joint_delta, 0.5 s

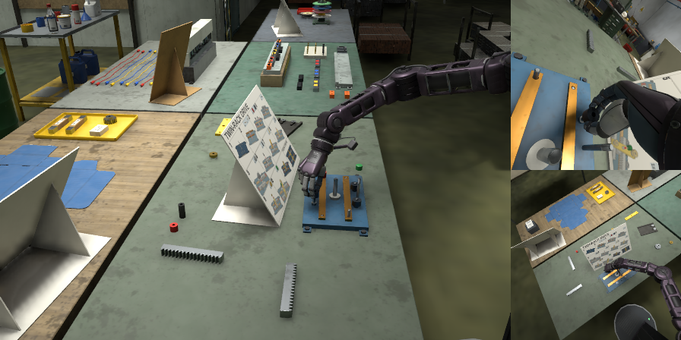R joints 68 49 -85 70 99 -41 -33, 581 -232 58, 0 -1 -100, 71 70 -1, 20, tips 12 22 104, 20 56 105, 5 54 105, -8 35 50, -18 34 46. Torso joints 769. Base. Camera 877 906 739, -10 -88 -46, -99 12 -2

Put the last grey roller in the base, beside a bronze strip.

R493495502493501505495485t500504499i499497499m500498499r500500499l500500500 B500500500
